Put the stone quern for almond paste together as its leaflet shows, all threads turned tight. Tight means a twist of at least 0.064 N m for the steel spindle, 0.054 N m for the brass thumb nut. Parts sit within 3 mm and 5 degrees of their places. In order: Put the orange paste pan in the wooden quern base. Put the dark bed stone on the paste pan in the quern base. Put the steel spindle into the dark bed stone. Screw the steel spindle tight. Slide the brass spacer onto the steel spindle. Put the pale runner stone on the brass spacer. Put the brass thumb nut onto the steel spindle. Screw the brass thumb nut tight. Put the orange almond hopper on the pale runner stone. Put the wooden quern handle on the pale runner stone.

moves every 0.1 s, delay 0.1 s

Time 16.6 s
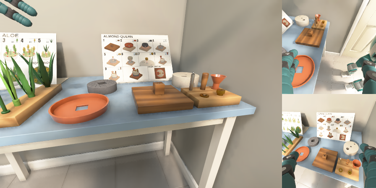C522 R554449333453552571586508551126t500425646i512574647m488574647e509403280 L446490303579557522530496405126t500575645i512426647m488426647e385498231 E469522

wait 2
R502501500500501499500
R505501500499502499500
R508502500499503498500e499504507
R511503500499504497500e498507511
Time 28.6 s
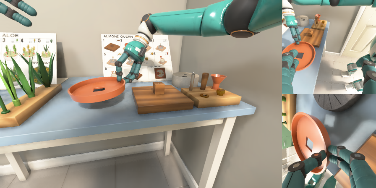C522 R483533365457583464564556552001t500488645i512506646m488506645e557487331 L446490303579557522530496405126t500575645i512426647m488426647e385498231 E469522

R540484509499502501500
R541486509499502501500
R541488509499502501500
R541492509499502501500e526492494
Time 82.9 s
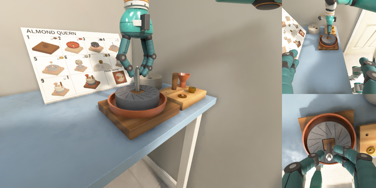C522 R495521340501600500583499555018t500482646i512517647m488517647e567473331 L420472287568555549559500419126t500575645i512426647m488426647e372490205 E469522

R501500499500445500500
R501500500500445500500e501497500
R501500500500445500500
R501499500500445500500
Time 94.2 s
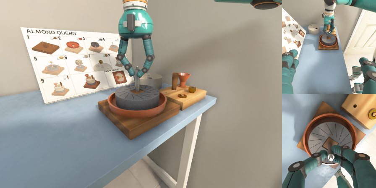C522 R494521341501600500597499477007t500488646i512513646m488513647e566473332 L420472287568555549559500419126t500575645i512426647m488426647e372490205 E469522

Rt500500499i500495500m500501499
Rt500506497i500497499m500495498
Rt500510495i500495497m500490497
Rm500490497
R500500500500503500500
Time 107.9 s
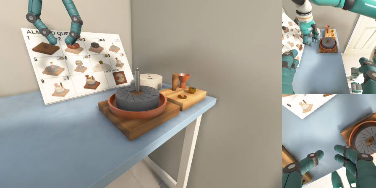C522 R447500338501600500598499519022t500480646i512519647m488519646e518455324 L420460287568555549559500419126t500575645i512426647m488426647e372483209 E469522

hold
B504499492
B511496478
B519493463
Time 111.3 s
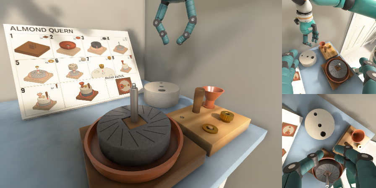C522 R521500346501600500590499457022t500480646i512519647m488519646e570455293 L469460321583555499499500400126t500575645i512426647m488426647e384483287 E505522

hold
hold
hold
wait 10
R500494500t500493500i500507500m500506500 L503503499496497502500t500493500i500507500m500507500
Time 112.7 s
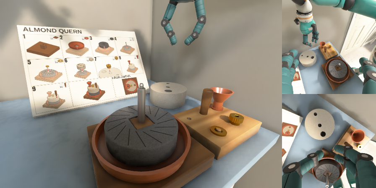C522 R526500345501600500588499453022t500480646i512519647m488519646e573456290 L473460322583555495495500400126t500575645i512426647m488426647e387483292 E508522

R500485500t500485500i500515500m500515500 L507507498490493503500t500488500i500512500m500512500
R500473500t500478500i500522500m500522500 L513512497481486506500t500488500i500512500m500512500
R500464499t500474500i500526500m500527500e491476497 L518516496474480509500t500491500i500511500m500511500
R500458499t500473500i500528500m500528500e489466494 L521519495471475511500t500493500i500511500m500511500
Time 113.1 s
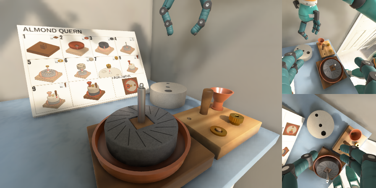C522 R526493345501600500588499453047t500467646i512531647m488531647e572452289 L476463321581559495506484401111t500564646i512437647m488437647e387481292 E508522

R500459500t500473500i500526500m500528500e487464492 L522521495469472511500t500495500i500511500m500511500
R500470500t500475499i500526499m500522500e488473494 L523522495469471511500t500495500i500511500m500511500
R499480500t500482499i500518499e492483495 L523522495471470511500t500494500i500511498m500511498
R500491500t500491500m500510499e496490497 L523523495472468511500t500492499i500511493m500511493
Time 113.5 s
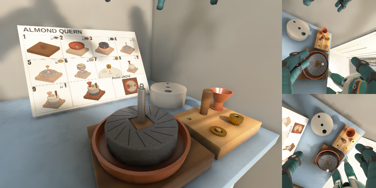C522 R526476345501600500588499453120t500431646i512568647m488567647e567439287 L487474318570571496551446433089t500556646i512451647m488451647e390475295 E508522

Rt500497500e499497499 L522523495473467511500t500491499i500512488m500512488
L523522495474466510500t500491498i500512486m500512486
L523522494475465510500t500491495i500510490m500510490
L523525494476464511500t500491492i500504495m500504495
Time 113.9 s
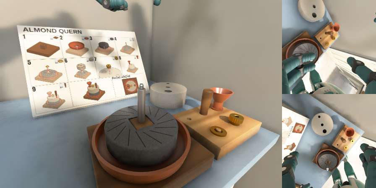C522 R526475345501600500588499453126t500425646i512574647m488574646e566437286 L497484316559581497580441490062t500546645i512467634m488467634e397471299 E508522

L523524495478464511500t500490488i500503498m500503498
L523524495480463510500t500489492i500501499m500501499
L523524495481462510500t500491499i500506498m500506498
R500500500 L523525495482461510500t500501500i500501500m500501500
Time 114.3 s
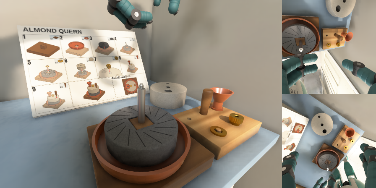C522 R526475345501600500588499453126t500425646i512574647m488575646e566437286 L507495313547589498577461551045t500533633i512471630m488471630e408468304 E508522

L523526495483461510500t500501496
L523527495485460510500t500500495
L523527495486459510500t500497496
L523528495488459510500t500498499i500502499m500502499
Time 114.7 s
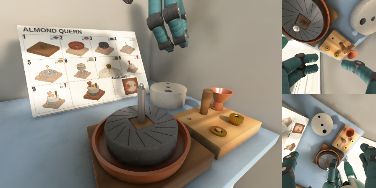C522 R526475345501600500588499453126t500425646i512574647m488575646e566437286 L515505311535594499544485589043t500532631i512472630m488472630e422468308 E508522

L523528495489459510500t500493498i500507497m500507497
L523529495491458509500t500499500i500499500m500499500
L524530495493458509500
L524532495494458510500
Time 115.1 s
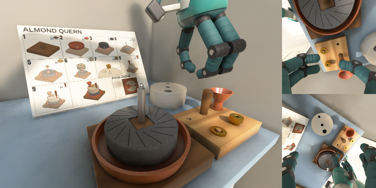C522 R526475345501600500588499453126t500425646i512574647m488575646e566437286 L525517309520598499485504599035t500527629i512476629m488476629e438469309 E508522

L523533495495458510500i500498501m500498501
L522534495497459509500
L519533496499463507500
L514527497500474505500
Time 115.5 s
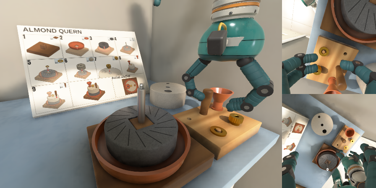C522 R526475345501600500588499453126t500425646i512574647m488575646e566437286 L535534306504600500425503566041t500529630i512471631m488471631e456474307 E508522

L509520498500485503500
L504511499500493501500
L501504500
hold
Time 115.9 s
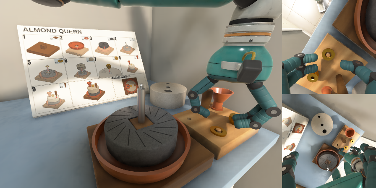C522 R526475345501600500588499453126t500425646i512574647m488575646e566437286 L539541306500600500413500549041t500529630i512471631m488471631e464478304 E508522

hold
L500504498
L499508497
L499511497500501500500
L500511498
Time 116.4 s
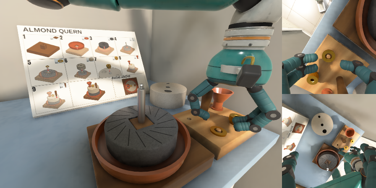C522 R526475345501600500588499453126t500425646i512574647m488575646e566437286 L538543305500600500413500550041t500530630i512471631m488471631e464479304 E508522

L500511499
L500509500
L500505500
hold
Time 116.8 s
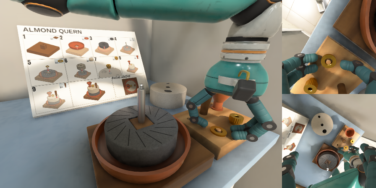C522 R526475345501600500588499453126t500425646i512574647m488575646e566437286 L538547304500600500414500550041t500530630i512471631m488471631e464482304 E508522

hold
Lt500494500i500505500m500505500
hold
Li500505500m500505500
Lt500497500i500505500m500505500
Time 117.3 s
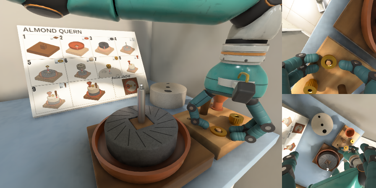C522 R526475345501600500588499453126t500425646i512574647m488575646e566437286 L538548304500600500414500550034t500526630i512474631m488474631e464482304 E508522

Li500505500m500505500
Li500505500m500505500
Lt500498500i500505500m500505500
Lt500497500i500505500m500505500
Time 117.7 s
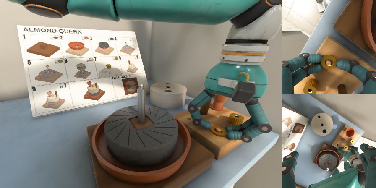C522 R526475345501600500588499453126t500425646i512574647m488575646e566437286 L538548304500600500414500550026t500523630i512480631m488480631e464482304 E508522

Lt500496500i500505500m500502500
Lt500499499i500501499m500501499
Lt500497497i500502498m500502498
hold
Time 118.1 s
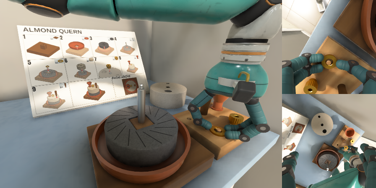C522 R526475345501600500588499453126t500425646i512574647m488575646e566437286 L538547304500600500414500550023t500522630i512482631m488482631e464482304 E508522

Lt500496499i500504499m500504499
Li500504499
hold
hold
L500498500
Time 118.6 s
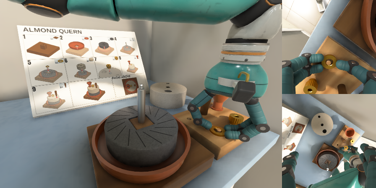C522 R526475345501600500588499453126t500425646i512574647m488575646e566437286 L538547304500600500414500550023t500522630i512482631m488482631e464482304 E508522

L500494500
L500492500
L499490500
L494485499500501500500
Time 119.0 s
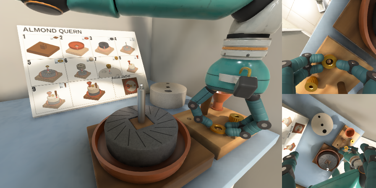C522 R526475345501600500588499453126t500425646i512574647m488575646e566437286 L538545304500600500414500550023t500522630i512483631m488482631e463481304 E508522

L488479498500503500500
L477472498500506500500
L468467497500508500500
L462465496499509500500
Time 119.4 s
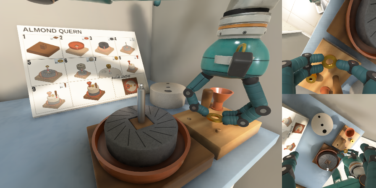C522 R526475345501600500588499453126t500425646i512574647m488575646e566437286 L535538304500600500415500553023t500522630i512483631m488482631e458476307 E508522

L461466495499509501500
L461467496500509501500
L460469496500510501500
L458477495499511501500
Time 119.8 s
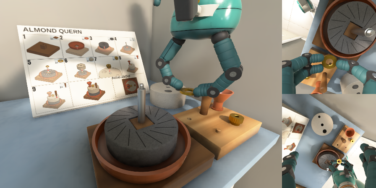C522 R526475345501600500588499453126t500425646i512574647m488575646e566437286 L519524302501600500423500564023t500522630i512483631m488482631e442468309 E508522

L457487495499510501500
L466498497499508500500
L479503498499505500500
L491504499
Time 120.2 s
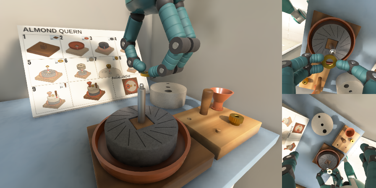C522 R526475345501600500588499453126t500425646i512574647m488575646e566437286 L499515301501600500434500575023t500522630i512483631m488482631e425465309 E508522

L498501500500501501500
L500500500
hold
L500501500
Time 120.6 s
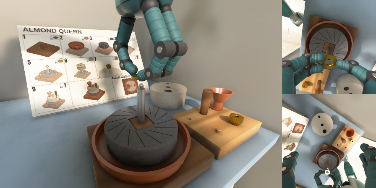C522 R526475345501600500588499453126t500425646i512574647m488575646e566437286 L497516300500600500436500577023t500522630i512483631m488482631e423466308 E508522

L501504500502500501500
L501506500504500501500
L501504500
L501501500501500500500
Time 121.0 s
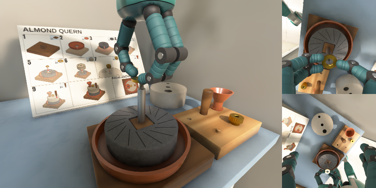C522 R526475345501600500588499453126t500425646i512574647m488575646e566437286 L497518300499600503436497577023t500522630i512483631m488482631e424466308 E508522

hold
L500500500
hold
L500502499
L500504499
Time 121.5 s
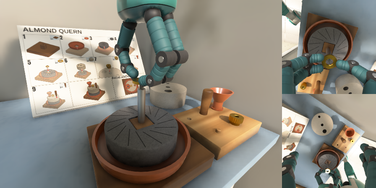C522 R526475345501600500588499453126t500425646i512574647m488575646e566437286 L497518300499600504436497577023t500522630i512483631m488482631e424466308 E508522

L500506500
L500508500
L500513500
L500517500
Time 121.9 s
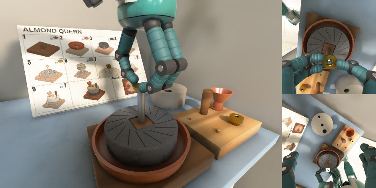C522 R526475345501600500588499453126t500425646i512574647m488575646e566437286 L497521300499600504436497577023t500522630i512483631m488482631e424467308 E508522

L499519500
L500518500501500500500
L500518500
L500518501
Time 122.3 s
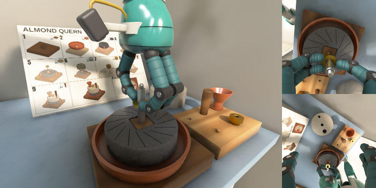C522 R526475345501600500588499453126t500425646i512574647m488575646e566437286 L497529300499600504436496577023t500522630i512483631m488482631e424472308 E508522

L500518501
L500517500
L500513500
L500508500
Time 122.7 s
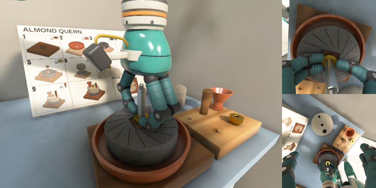C522 R526475345501600500588499453126t500425646i512574647m488575646e566437286 L497537300499600504436496577023t500522630i512483631m488482631e424476308 E508522

L500504500
hold
hold
Lt500498499i500502500m500502500
Lt500499500i500500501m500500501
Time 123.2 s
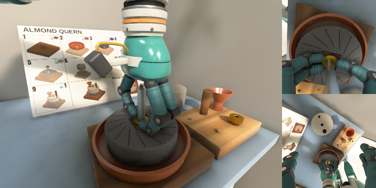C522 R526475345501600500588499453126t500425646i512574647m488575646e566437286 L497538300499600504436496577023t500522630i512483630m488483631e424478308 E508522

Lt500502500i500498500m500498500
Lt500503500i500497500m500496500
Lt500505500i500495500m500495500
Lt500507500i500490501m500489501
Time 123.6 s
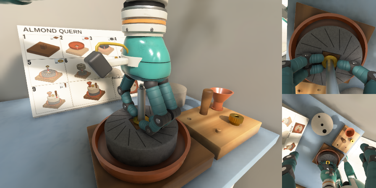C522 R526475345501600500588499453126t500425646i512574647m488575646e566437286 L497538300499600504436496577025t500524630i512482629m488482630e424478308 E508522

Lt500507500i500488502m500489501
Lt500506500i500489502m500489501
Lt500503500i500491502m500491501
Lt500500499i500496501m500497501
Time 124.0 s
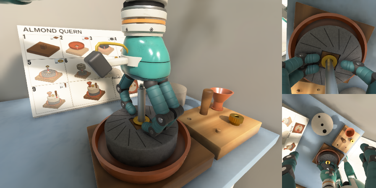C522 R526475345501600500588499453126t500425646i512574647m488575646e566437286 L497538300499600504436496577039t500531630i512475630m488474630e423478308 E508522

Lt500498500i500499501m500500501
Lt500498500i500500501m500501501
Lt500497500i500499501m500499501
Li500499501m500500501
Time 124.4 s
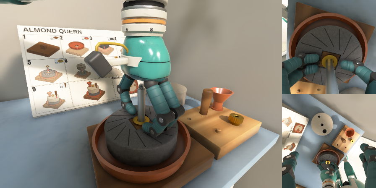C522 R526475345501600500588499453126t500425646i512574647m488575646e566437286 L497538300500600504436497577040t500530630i512474629m488473630e423478308 E508522

Li500499502
hold
Li500498502m500500502
hold
Li500497502
L499498500
L499490500i500497502
L500480500
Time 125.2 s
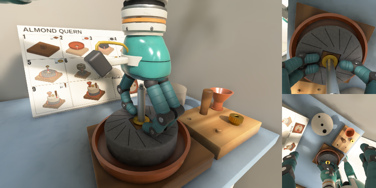C522 R526475345501600500588499453126t500425646i512574647m488575646e566437286 L497537300499600504436497577038t500528629i512473631m488473631e423477308 E508522

L500472500i500500499m500500499
L500469500i500501499
L500469500
L500472500
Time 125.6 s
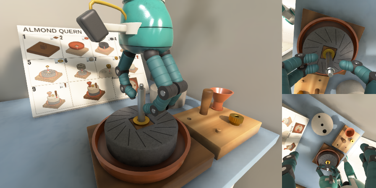C522 R526475345501600500588499453126t500425646i512574647m488575646e566437286 L497528300499600504436496577039t500528629i512472631m488473631e424471308 E508522

L500476500
L500484500
L500493500
hold
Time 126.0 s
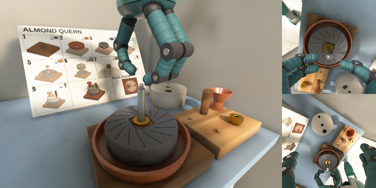C522 R526475345501600500588499453126t500425646i512574647m488575646e566437286 L497516300499600504436496577038t500528629i512472631m488473631e424466308 E508522

hold
hold
Lt500505506i500495506m500494506
Lt500518514i500481514m500480514
Lt500531517i500464516m500464516
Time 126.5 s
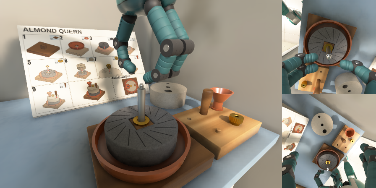C522 R526475345501600500588499453126t500425646i512574647m488575646e566437286 L497516300499600504436496577044t500531633i512470634m488470634e424465308 E508522

Lt500537511i500461510m500461510
hold
Lt500518499i500487499m500487499
Lt500508498
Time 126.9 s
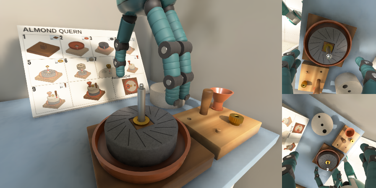C522 R526475345501600500588499453126t500425646i512574647m488575646e566437286 L497516300499600504436496577124t500569647i512428647m488428647e424465308 E508522

hold
R500501500500499500500
R500502501500494500500
R501505502500487500500
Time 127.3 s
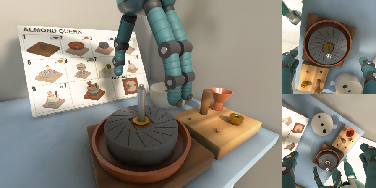C522 R526475345501600500589499455126t500425646i512574647m488575646e566437286 L497516300499600504436496577126t500575645i512426647m488427647e424465308 E508522

R501509503500475499500
R502513504500465499500
R502515505500459499500
R503515506501456499500e504507502
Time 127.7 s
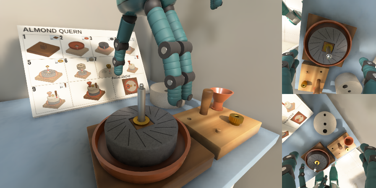C522 R527479346502600500600498494126t500425646i512574647m488575646e566440287 L497516300499600504436496577126t500575645i512426647m488427647e424465308 E508522

R503515505501455499500e505508502
R503514505500455499500e503508502
R502515505500455499500e501507503
R502516505500455498500
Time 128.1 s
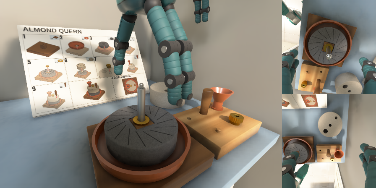C522 R528485349503600502582497558126t500425646i512574647m488575646e567443288 L497516300499600504436496577126t500575645i512426647m488427647e424465309 E508522

R502516505500455498500
R502516506499455498500
R502516506499455498500
R502516505500455498500 L500500501
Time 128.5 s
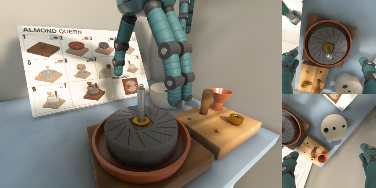C522 R529492351504600502536496593126t500425646i512574647m488575646e568448289 L497516300499600504436496577126t500575645i512426647m488427647e424466308 E508522

R502516505500455498500e503507501 L501499508500503498500
R503515505499455498500e501506501 L504498519500506495500
R502516505499455498500e501508502 L506498533500511492500
R502517506499455498500e500509502 L509499545500515488500
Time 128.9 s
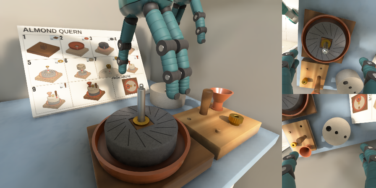C522 R530500353505600504462498592126t500425646i512574647m488575646e568451290 L499516306504600504441499581126t500575645i512426647m488427647e422466308 E508522

R502517506499455497500 L510502551501517487500
R502515506499455497500 L510505553502517486500
R502517505499455497500 L510509552503517486500
R503517505499456497500 L510509552504517486500
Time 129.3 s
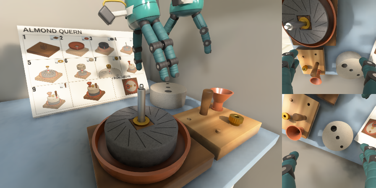C522 R531507356505600505413502548126t500425646i512574647m488575646e568456291 L503517328524597502463508593126t500575645i512426647m488427647e418471307 E508522

R503517505499456497500 L511512552506517486500
R502516506499455497500e499506501 L511515551506516485500
R502517506499455496500e498506501 L510521548506515486500
R502517505498455496500e498507501 L509524543507513488500
